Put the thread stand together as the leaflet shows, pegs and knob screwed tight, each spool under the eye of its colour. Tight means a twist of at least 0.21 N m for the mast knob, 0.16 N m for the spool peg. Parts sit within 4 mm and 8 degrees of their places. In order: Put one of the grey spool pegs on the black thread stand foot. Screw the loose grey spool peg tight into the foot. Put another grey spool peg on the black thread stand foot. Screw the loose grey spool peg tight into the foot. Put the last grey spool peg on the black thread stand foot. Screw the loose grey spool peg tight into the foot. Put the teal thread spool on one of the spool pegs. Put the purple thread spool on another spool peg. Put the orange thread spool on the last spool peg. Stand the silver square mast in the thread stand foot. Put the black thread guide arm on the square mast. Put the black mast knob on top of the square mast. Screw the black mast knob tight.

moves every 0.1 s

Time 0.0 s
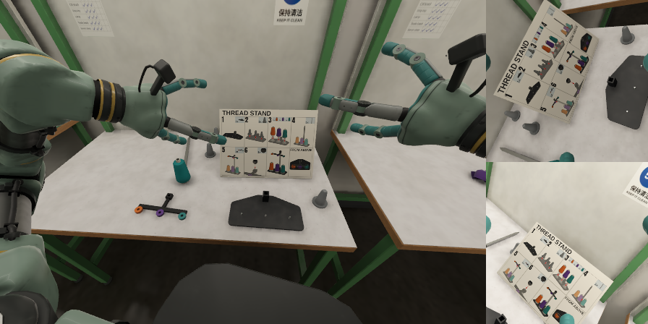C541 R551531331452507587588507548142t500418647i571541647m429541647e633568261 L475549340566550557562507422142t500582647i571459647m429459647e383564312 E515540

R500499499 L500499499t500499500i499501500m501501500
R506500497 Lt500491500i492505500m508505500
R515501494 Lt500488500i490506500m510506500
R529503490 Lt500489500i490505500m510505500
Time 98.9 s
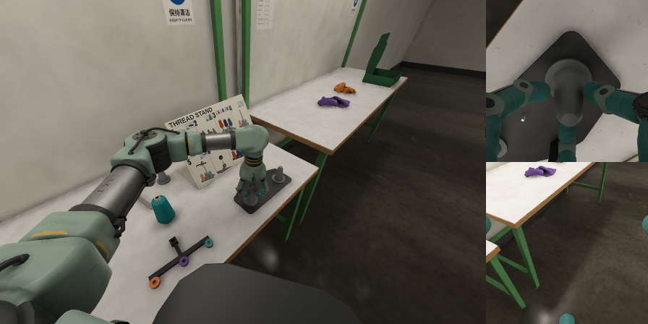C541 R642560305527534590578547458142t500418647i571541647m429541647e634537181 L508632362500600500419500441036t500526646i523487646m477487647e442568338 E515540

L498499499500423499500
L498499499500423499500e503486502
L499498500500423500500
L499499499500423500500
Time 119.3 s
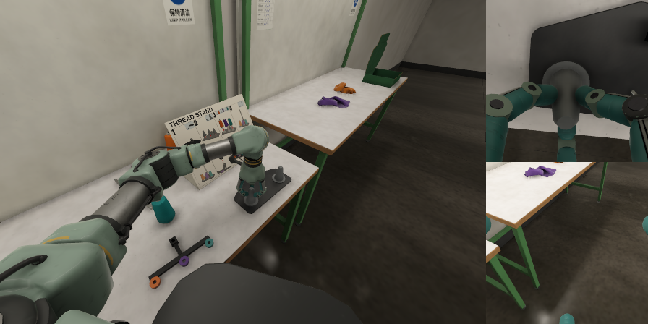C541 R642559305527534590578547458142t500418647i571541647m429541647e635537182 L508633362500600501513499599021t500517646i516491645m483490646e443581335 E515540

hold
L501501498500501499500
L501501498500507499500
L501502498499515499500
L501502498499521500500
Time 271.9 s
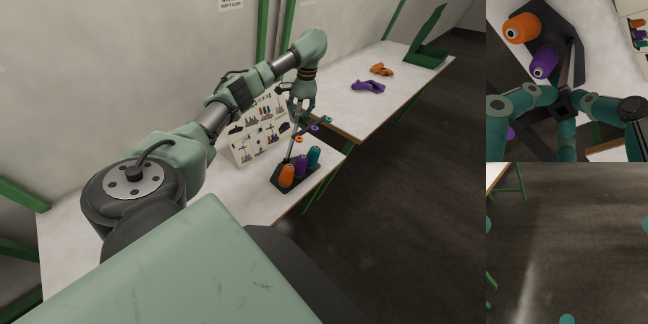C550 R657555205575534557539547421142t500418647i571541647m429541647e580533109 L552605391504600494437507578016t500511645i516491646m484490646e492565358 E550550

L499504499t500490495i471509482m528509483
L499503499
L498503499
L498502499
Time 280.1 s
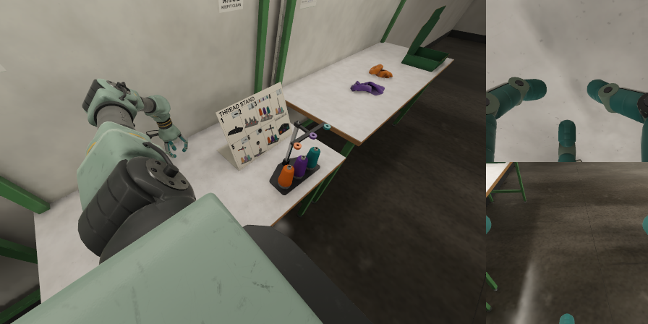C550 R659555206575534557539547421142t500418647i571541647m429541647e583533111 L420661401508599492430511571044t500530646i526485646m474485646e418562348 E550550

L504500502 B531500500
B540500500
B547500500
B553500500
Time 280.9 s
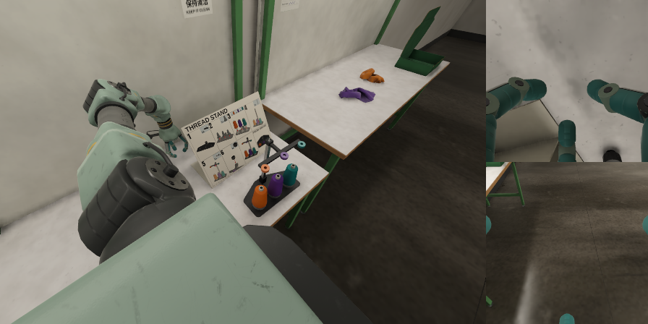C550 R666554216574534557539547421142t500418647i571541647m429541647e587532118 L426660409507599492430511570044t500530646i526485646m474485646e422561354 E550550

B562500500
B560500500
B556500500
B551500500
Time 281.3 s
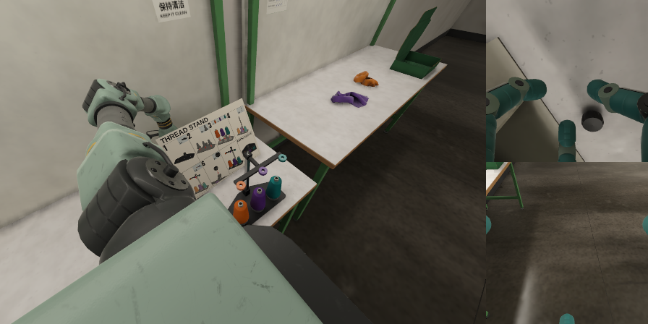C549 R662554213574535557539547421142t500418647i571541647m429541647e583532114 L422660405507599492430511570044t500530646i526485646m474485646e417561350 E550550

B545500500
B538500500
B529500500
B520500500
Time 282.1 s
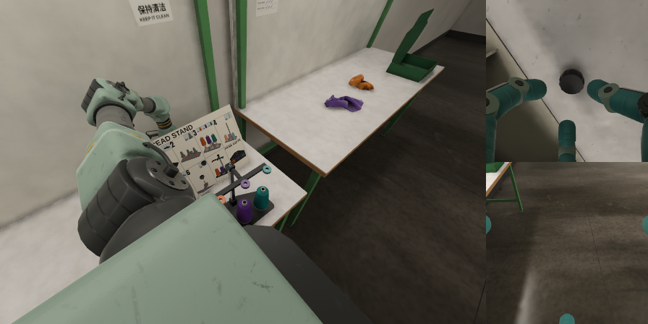C550 R655553209575534557539547421142t500418647i571541647m429541647e578532113 L415660403508599492430511571044t500530646i526485646m474485646e414560350 E550550

hold
hold
R502500500 L502504501
L502510501
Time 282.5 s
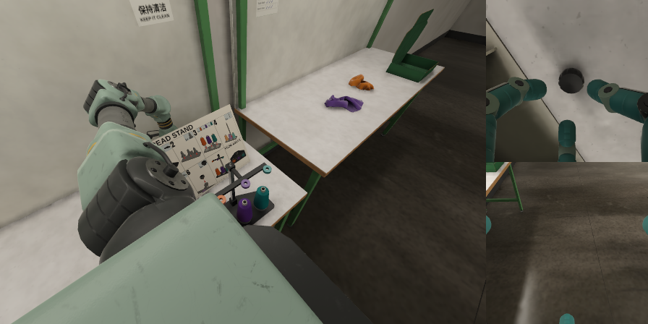C550 R656554210574535557539547421142t500418647i571541647m429541647e579532114 L416660404507599492430511571044t500530646i526485646m474485646e414561351 E550550

L502519500
L502525500
L502525500
L501521500
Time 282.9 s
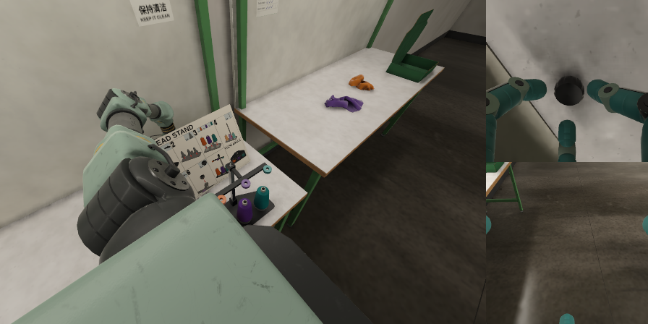C550 R656554210574534557539547421142t500418647i571541647m429541647e579532114 L417668404508599492430511571044t500530646i526485646m474485646e418567352 E550550

L500516500
L500511499
L500506499
hold
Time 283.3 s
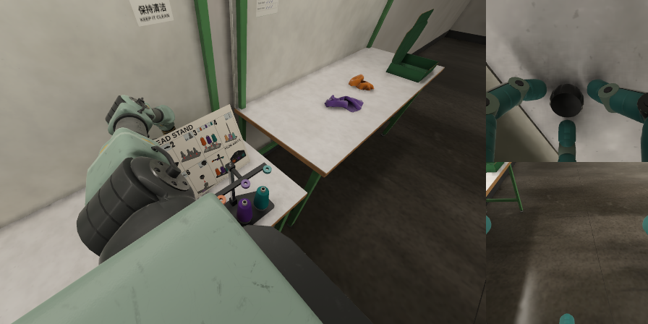C550 R656554210574534557539547421142t500418647i571541647m429541647e579532114 L417672404508599492430511571044t500530646i526485646m474485646e420572352 E550550

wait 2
L500499499
hold
Lt500496500i497502500m503501500
Lm503502500
Lt500496500i497502500m503502500
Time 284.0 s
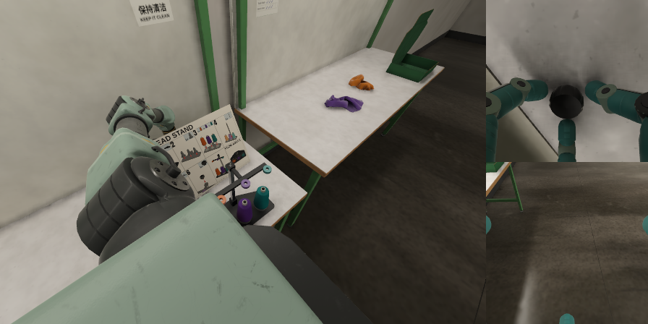C550 R656554210574534557539547421142t500418647i571541647m429541647e579532114 L417672404507599492430511571039t500527646i524486646m476486646e421573352 E550550

Lt500496500i497502500m503502500
Lt500496500i497502500m503502500
Lt500496500i497502500m503502500
Lt500496500i496502500m503502500
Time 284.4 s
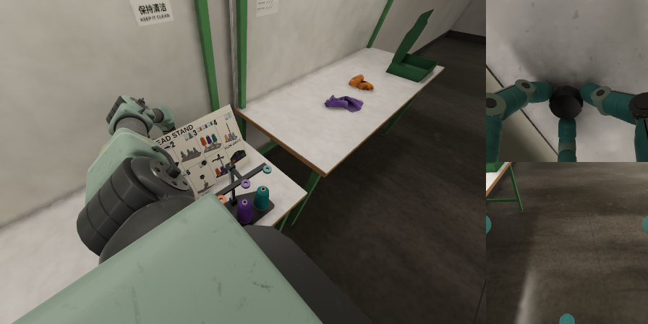C550 R656554210574534557539547421142t500418647i571541647m429541647e579532114 L417672405507599492430511571031t500523646i521488646m479488646e421573352 E550550

Lt500501500i501500500m503502500
Lm503502500
Lt500498499i498501499m501500500
Lt500490497i489506496m509505496
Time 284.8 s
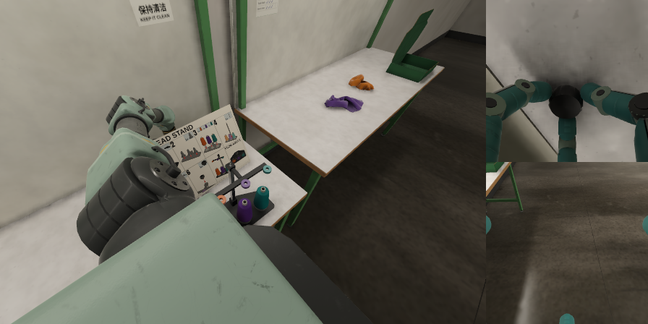C550 R656554210574534557539547421142t500418647i571541647m429541647e579532114 L417672405507599492430511571029t500522646i521488646m481489646e421572352 E550550

Lt500485494i481510491m516509491
Lt500486494i482511491m516509491
L500495499m516509491
L500491499
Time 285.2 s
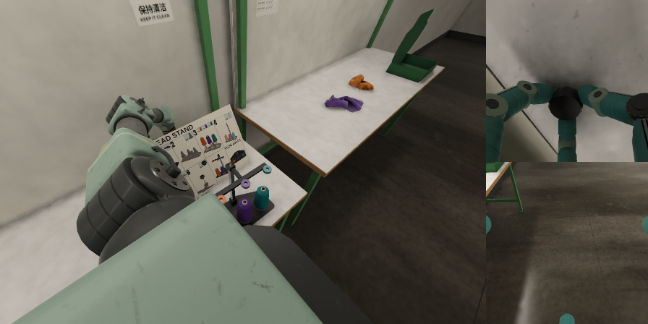C550 R656554210574534557539547421142t500418647i571541647m429541647e579532114 L417672404507599492430511571026t500520646i519488646m483490645e421572352 E550550

L500483499t500486494i482511491m516509491
L500476499i482512490m517509491
L499469499t500485493i481512490
L500466499
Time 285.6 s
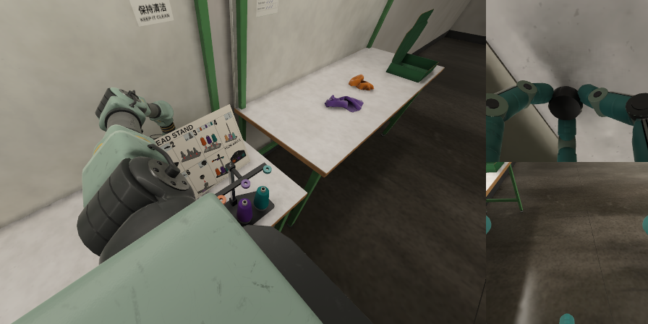C550 R656554210574534557539547421142t500418647i571541647m429541647e579532114 L417665404507599492430511571026t500520646i519488646m483490645e417567352 E550550

L500468499i480512489m518510490
L500473499t500484493
L500482499t500484492i479513488m519511489
hold
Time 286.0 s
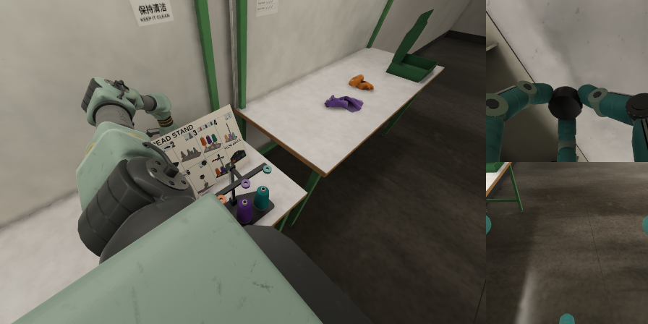C550 R656554210574534557539547421142t500418647i571541647m429541647e579532114 L417657405507599492430511571025t500520646i519488646m483490645e414560351 E550550

Lt500483492i478514488m520511489
hold
Li477514487m520512488
Lt500482491m521512488
Li477515486 B499500500
B493500500
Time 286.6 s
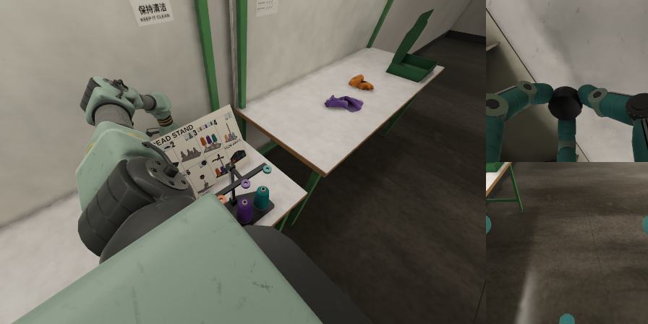C550 R656554210574534557539547421142t500418647i571541647m429541647e579532114 L417657405507599492430511571025t500520646i519488646m483490645e413559350 E550550

B481500500
B467500500
B455500500
L495496495 B445500500
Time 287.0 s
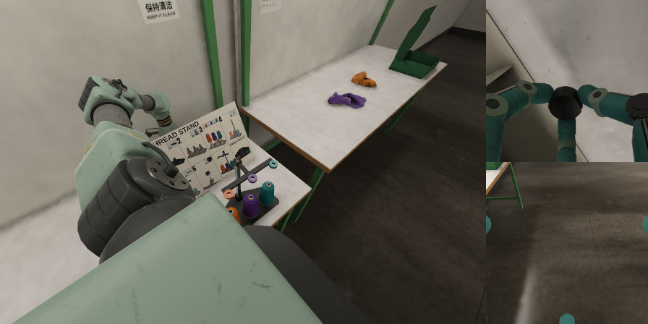C550 R657557210574535558540547421142t500418647i571541647m429541647e579535112 L416661401507599492429511570025t500520646i519488646m483490645e412562347 E550550

L497497497501500500500 B437500500
B434500500
B434500500
B438500500
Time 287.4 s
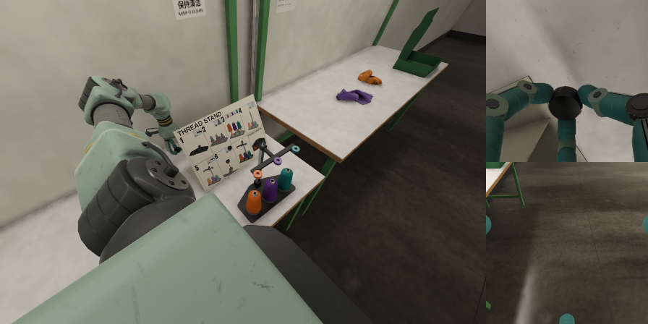C550 R660550207574534558540547421142t500418647i571541647m429541647e584529112 L421654401507599493430510570025t500520646i519488646m483490645e418556347 E550550

B444500500
B454500500
B465500500
B479500500
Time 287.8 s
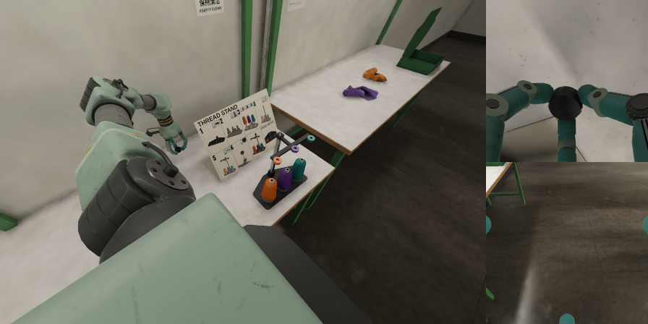C550 R660554211574534558540547422142t500418647i571541647m429541647e586533115 L419657402508599493429510570025t500520646i519488646m483490645e417560349 E550550

hold
hold
hold
hold
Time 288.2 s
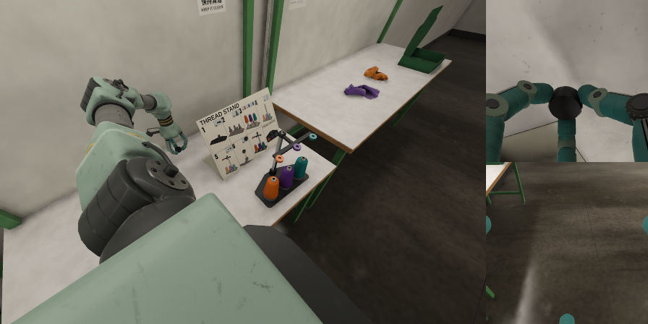C550 R665558212573535559541547422142t500418647i571541647m429541647e591536113 L422661400507599493428510569025t500520646i519488646m483490645e419563345 E550550

hold
hold
R497498496 Li476514485
hold
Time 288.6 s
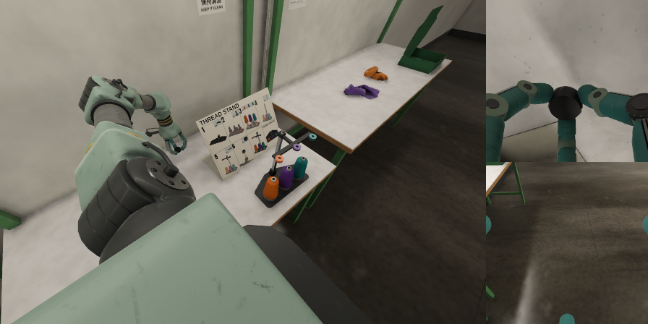C550 R664557211573534559541547422142t500418647i571541647m429541647e590535113 L420660399507599493428510569025t500520646i519488646m483490645e418562345 E550550

hold
hold
hold
hold
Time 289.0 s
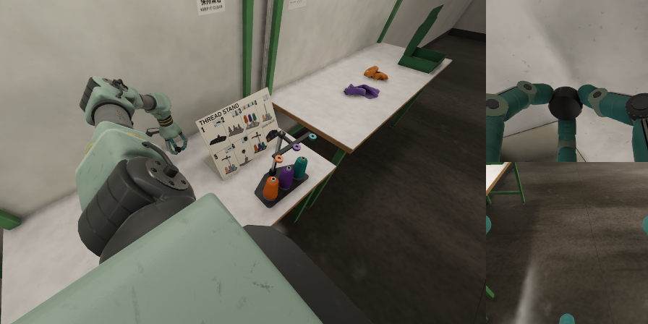C550 R664557211573535559541547422142t500418647i571541647m429541647e590535113 L421660399507599493428510569025t500520646i519488646m483490645e418563345 E550550

hold
L503489501
L509479505
L516463509
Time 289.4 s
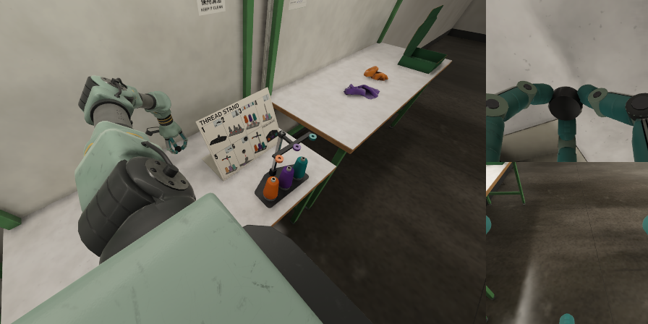C550 R664557211573534559541547422142t500418647i571541647m429541647e590535113 L421658400507599493428510569025t500520646i519488646m483490645e418562345 E550550

L521452512
L525441514
L526434515
L527429515500499500500
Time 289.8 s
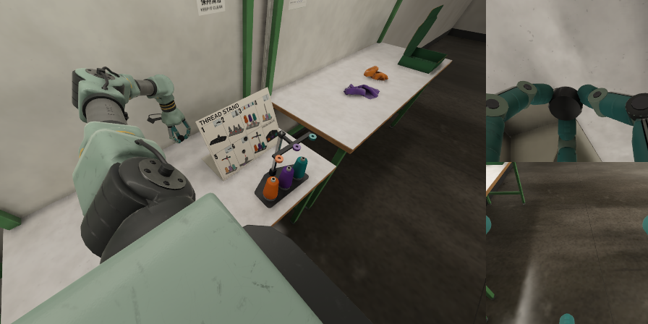C550 R664557211573534559541547422142t500418647i571541647m429541647e590535113 L428643404507599493428510569025t500520646i519488646m483490645e416556344 E550550

L527427513
L526426512500498500500
L526426509500496500500
L528427506500492500500i477515486m521511489
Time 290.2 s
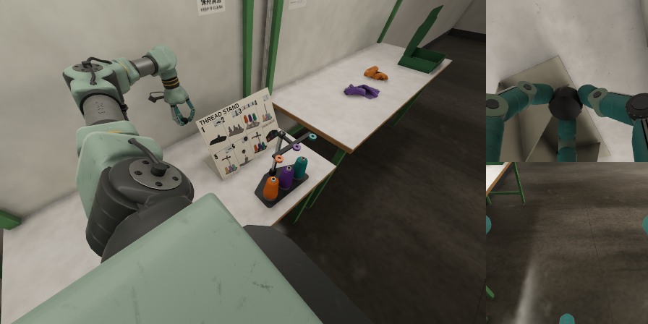C550 R664557211573534559541547422142t500418647i571541647m429541647e590535113 L437621408508599493427510567025t500520646i519488646m483490645e417554344 E550550

L534431501500487500500
L544439496500478500500
L554450490500470500500
L563462485499461500500
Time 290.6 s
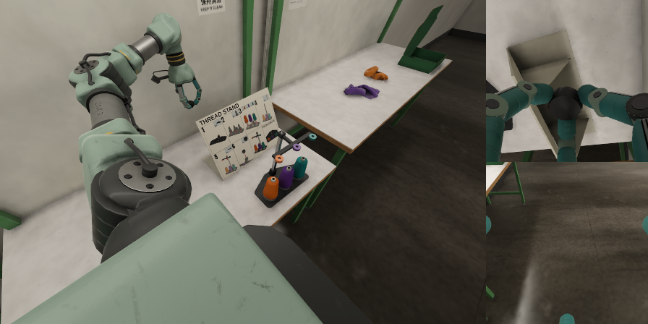C550 R664557211573534559541547422142t500418647i571541647m429541647e590535113 L449601409509599495415510552025t500520646i519488646m483490646e420554346 E550550

L569473481499455500500
L572482478499450499500
L573489475499448499500
L573494472500447499500
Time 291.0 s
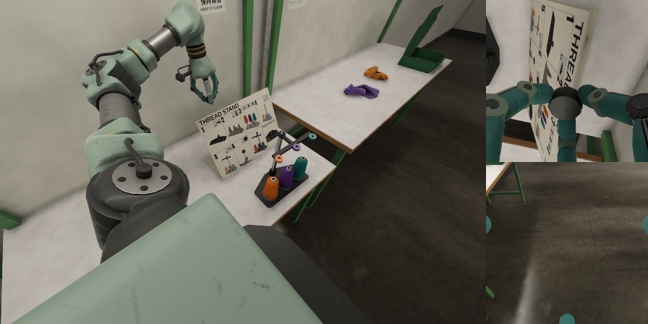C550 R664557211573534559541547422142t500418647i571541647m429541647e590535113 L471594404510599499401510506025t500520646i519488646m483490646e424555349 E550550

L573497469499446499500
L572499467499446499500
L571501466499445499500
L570503464500446499500
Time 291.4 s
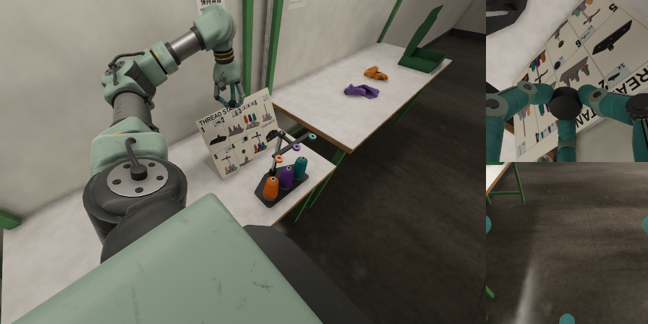C550 R664557211573534559541547422142t500418647i571541647m429541647e590535113 L493594395510599505413511451025t500520646i519488646m483490646e433557354 E550550

L570504463500445499500
L570504463500446499500
L569504463500446499500
L563504466500450499500
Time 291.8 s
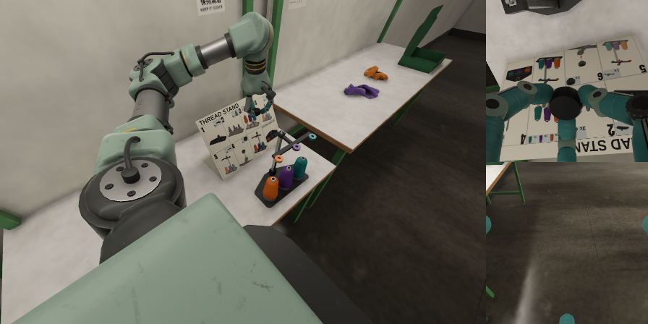C550 R664557211573534559541547422142t500418647i571541647m429541647e590535113 L515596385506599509453511412025t500520646i519488646m483490646e447557359 E550550

L556504470500455499500
L545503475500463499500
L535502480500471499500
L524501486500479499500
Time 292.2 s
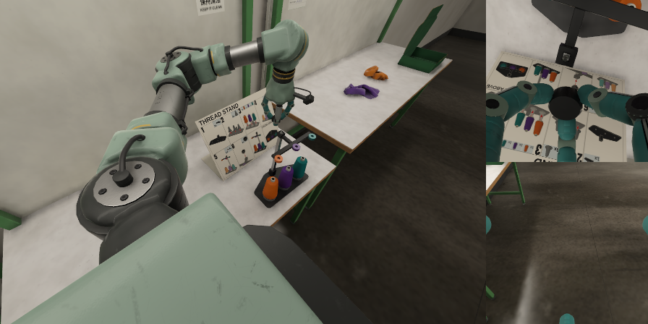C550 R664557211573534559541547422142t500418647i571541647m429541647e589535113 L531598377502599511495511401025t500520646i519488646m483490646e461554362 E550550

L517500490500485499500
hold
hold
hold
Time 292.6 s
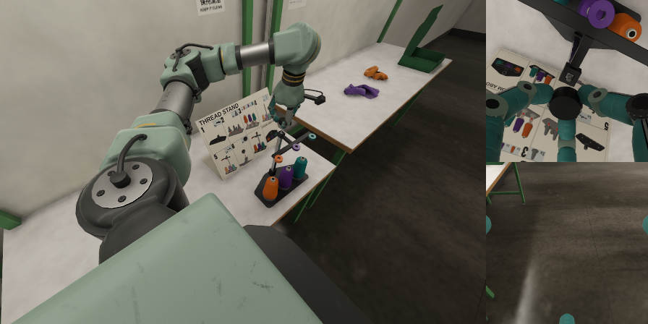C550 R664557211573534559541547422142t500418647i571541647m429541647e589535113 L536598374501599511507511401025t500520646i519488646m483490646e466553363 E550550

hold
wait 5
L499503500
L499507500
L499511500
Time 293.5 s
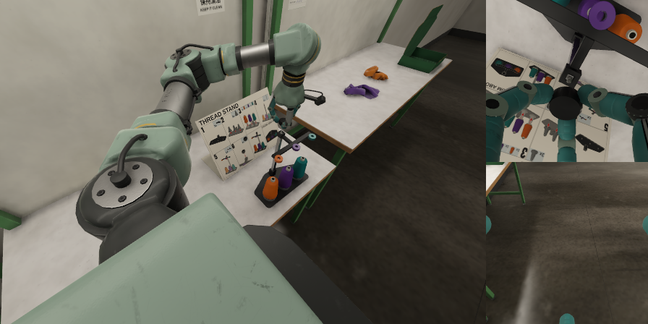C550 R664557211573534559541547422142t500418647i571541647m429541647e589535113 L536599374501599511508511401025t500520646i519488646m483490646e466553363 E550550

L499513500
L499514500
L499513500
L499512499
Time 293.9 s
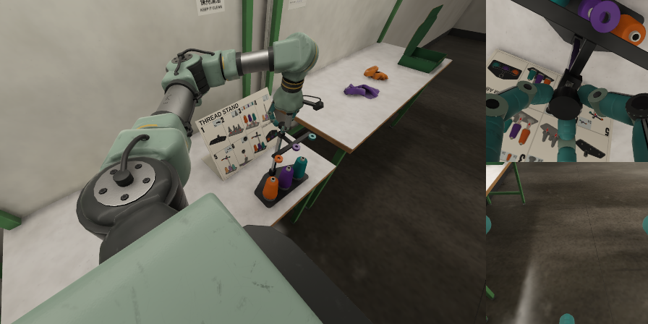C550 R664557211573534559541547422142t500418647i571541647m429541647e589535113 L536603375501599511508511401025t500520646i519488646m483490646e466556363 E550550

L499510499
L499507499
L499505500
hold
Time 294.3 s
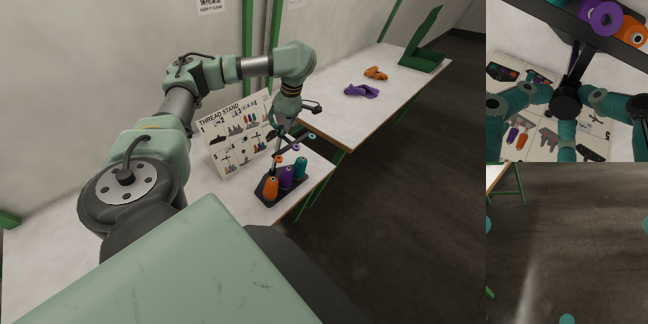C550 R664557211573534559541547422142t500418647i571541647m429541647e589535113 L536606374501599511508511401025t500520646i519488646m483490646e466557363 E550550

L499501500
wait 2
Lt499486494i482511490m516508492
L499501500500500500500t500495498i493504497m506503498
Lt500501500i501500500m499500500
Lt500502500i501499500m498499500
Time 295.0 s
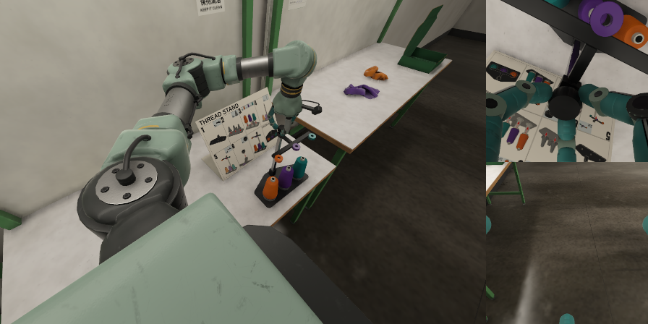C550 R664557211573534559541547422142t500418647i571541647m429541647e589535113 L536606375501599512508512401028t500521646i521487646m482489646e466558363 E550550

Lt500503500i502499500m497499500
L498500500t500504500i503498500m497498500
Lt500507500i505497500m494496500
L498498499i503499500
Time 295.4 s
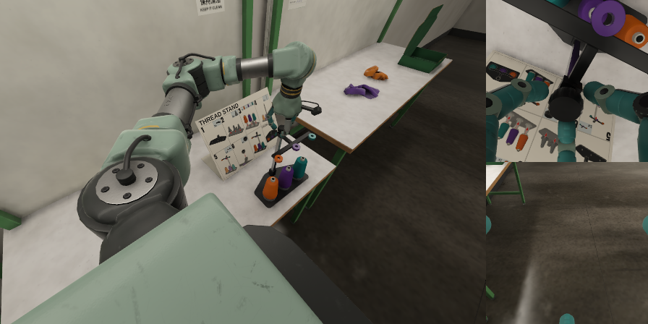C550 R664557211573534559541547422142t500418647i571541647m429541647e589535113 L536607375501599511508511401039t500527646i525485646m477486646e466558362 E550550

hold
Li501500500
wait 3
L499498500497498500500m499500500
L500497501494496500500
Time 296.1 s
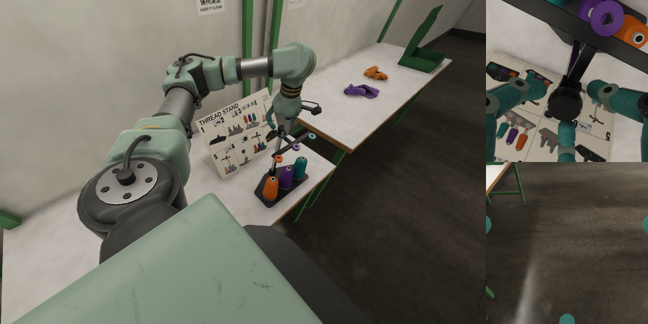C550 R664557211573534559541547422142t500418647i571541647m429541647e589535113 L536607375501599511508511401043t500529646i526485646m475485646e466558363 E550550

L500496502491491500500
L500496502490488500500
hold
L499498500496493500500
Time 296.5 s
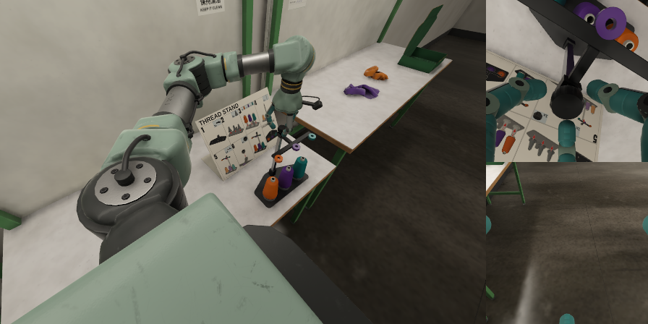C550 R664557211573534559541547422142t500418647i571541647m429541647e589535113 L536606375500600502518502402044t500529646i526485646m474485646e467556363 E550550

hold
hold
hold
hold
Lt500496500i496502500m503502500
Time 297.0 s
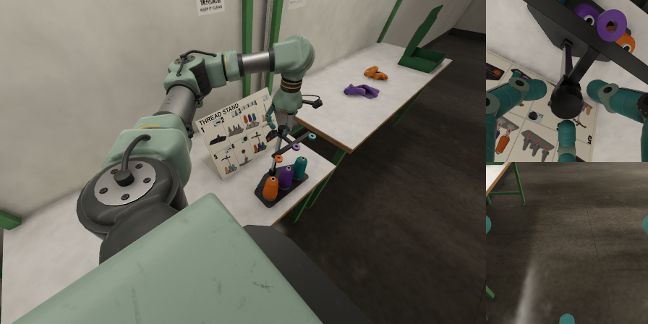C550 R664557211573534559541547422142t500418647i571541647m429541647e589535113 L536606375500600501521501402044t500529646i526485646m474485646e467556363 E550550

hold
Lt500496500
Lt500496500i496502500m503502500
Lt500496500i497502500m503502500
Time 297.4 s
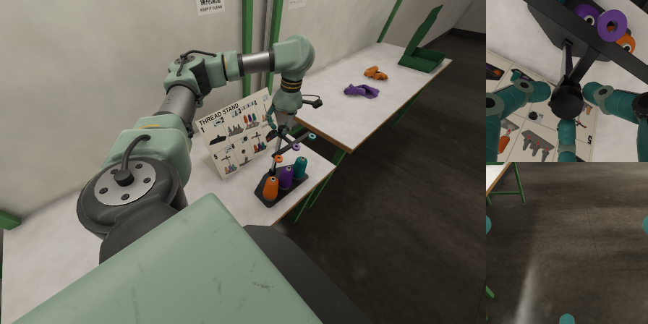C550 R664557211573534559541547422142t500418647i571541647m429541647e589535113 L536606375500600501521501402035t500524646i522487646m477487646e467556363 E550550

Lt500496500i496502500
Lt500498500i496502500m503502500
Lt500501500i501500500m503502501
Lm503502501
Lt500495498i494504497m504502498
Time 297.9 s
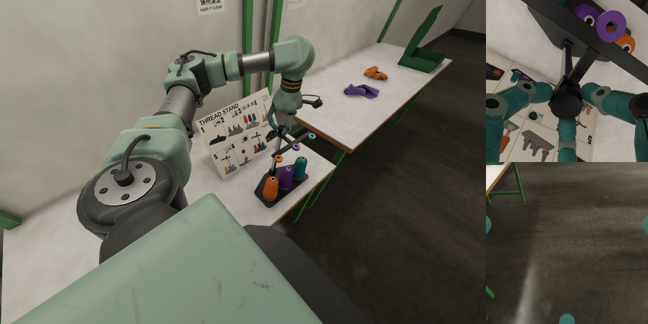C550 R664557211573534559541547422142t500418647i571541647m429541647e589535113 L536606375500600501521501402030t500523647i521488647m481489647e467556363 E550550

Lt500488495i485509493m512507493
Lt500485494i481511491m516509491
L499499500500513500500
L499499500500534500500i483510492m515508492
